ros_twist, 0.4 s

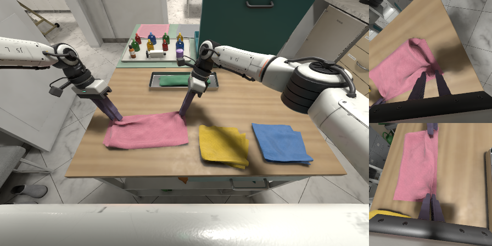R 529 9 842, -27 37 -89, 96 0 -29, 6. L 498 294 844, -13 -24 -96, 30 91 -27, 30. Base. Head 0 55. Camera 142 0 1310, 57 0 -82, 0 -100 0

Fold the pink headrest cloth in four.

right_twist: {linear: {x: 0.002, y: -0.001, z: 0.006}, angular: {x: 0.00, y: 0.00, z: 0.00}}
right_gripper: {position: 0.026}
left_twist: {linear: {x: 0.003, y: 0.003, z: 0.006}, angular: {x: 0.00, y: 0.00, z: -0.02}}
left_gripper: {position: 0.030}
cmd_vel: {linear: {x: 0.000, y: 0.000}, angular: {z: 0.000}}
head: {pan: 0.00, tilt: 0.00}
